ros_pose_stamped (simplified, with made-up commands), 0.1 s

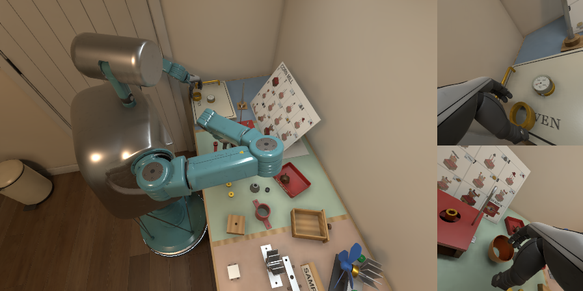R 400 -114 908, 0 0 -100, 77 -64 0, 72, tips 15 3 124, 21 90 125, 4 90 126. L 432 402 856, 0 0 -100, -84 -54 0, 71, tips 15 -3 125, 21 -89 126, 4 -90 125. Base. Camera 121 -550 1666, 25 53 -81, 89 -46 -4
right_pose: {position: {x: 0.4001, y: -0.1145, z: 0.9082}, orientation: {x: 0.906, y: 0.423, z: -0.001, w: 0.000}}
right_gripper: {position: 0.0718}
right_thumb: {thumb_x: 0.0147, thumb_y: 0.0031, thumb_z: 0.1244}
right_index: {index_x: 0.0214, index_y: 0.0898, index_z: 0.1252}
right_middle: {middle_x: 0.0043, middle_y: 0.0900, middle_z: 0.1256}
left_pose: {position: {x: 0.4324, y: 0.4022, z: 0.8563}, orientation: {x: 0.877, y: -0.481, z: 0.000, w: 0.000}}
left_gripper: {position: 0.0710}
left_thumb: {thumb_x: 0.0153, thumb_y: -0.0035, thumb_z: 0.1248}
left_index: {index_x: 0.0212, index_y: -0.0895, index_z: 0.1257}
left_middle: {middle_x: 0.0042, middle_y: -0.0895, middle_z: 0.1252}
base: {forward: 0.0000, left: 0.0000, turn_left: 0.000}

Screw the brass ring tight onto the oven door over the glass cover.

right_pose: {position: {x: 0.4000, y: -0.1144, z: 0.9082}, orientation: {x: 0.906, y: 0.423, z: -0.001, w: 0.000}}
right_gripper: {position: 0.0716}
right_thumb: {thumb_x: 0.0148, thumb_y: 0.0031, thumb_z: 0.1244}
right_index: {index_x: 0.0214, index_y: 0.0900, index_z: 0.1252}
right_middle: {middle_x: 0.0043, middle_y: 0.0902, middle_z: 0.1256}
left_pose: {position: {x: 0.4317, y: 0.4015, z: 0.8473}, orientation: {x: 0.877, y: -0.480, z: 0.000, w: 0.000}}
left_gripper: {position: 0.0711}
left_thumb: {thumb_x: 0.0154, thumb_y: -0.0035, thumb_z: 0.1248}
left_index: {index_x: 0.0212, index_y: -0.0897, index_z: 0.1257}
left_middle: {middle_x: 0.0043, middle_y: -0.0890, middle_z: 0.1252}
base: {forward: 0.0000, left: 0.0001, turn_left: 0.000}
